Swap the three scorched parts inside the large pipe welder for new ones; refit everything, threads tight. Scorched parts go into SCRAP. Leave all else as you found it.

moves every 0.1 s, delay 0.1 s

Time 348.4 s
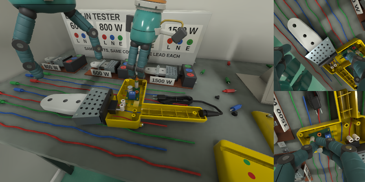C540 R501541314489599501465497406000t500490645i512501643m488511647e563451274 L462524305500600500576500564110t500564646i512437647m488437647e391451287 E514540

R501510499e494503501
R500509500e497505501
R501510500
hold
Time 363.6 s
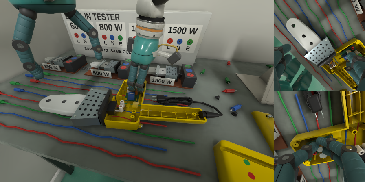C540 R501551313488599500464496407000t500490645i512503644m488512647e562456275 L462524305500600500576500564110t500564646i512437647m488437647e391451286 E514540

Rt500503499i500502501
Rt500505498m500493497
Rt500504499i500499500m500494498
R500501500t500501499m500498499
Rt500499500i500501500m500501500
R500501500t500497500i500503500m500502500
Rt500496500i500504500m500503500
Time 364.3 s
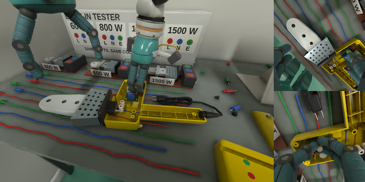C540 R501551313488599501464496407004t500488645i512506645m488513647e562457275 L462524305500600500576500564110t500564646i512437647m488437647e391451286 E514540

Rt500497500m500503500
hold
Rm500503500
Ri500501500
Rm500504501
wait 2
R500490499m500505502
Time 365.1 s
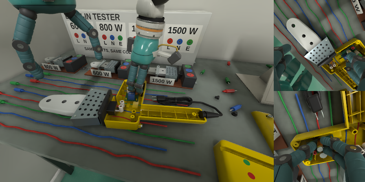C540 R501551313487599501464496407010t500485645i512510645m488514646e562457275 L462524305500600500576500564110t500564646i512437647m488437647e391451286 E514540

R500480499m500506502
R502475500501500500500t500499500i500503500m500501500
R507476497i500504501m500498499
R521482490499501500500i500504501m500496499
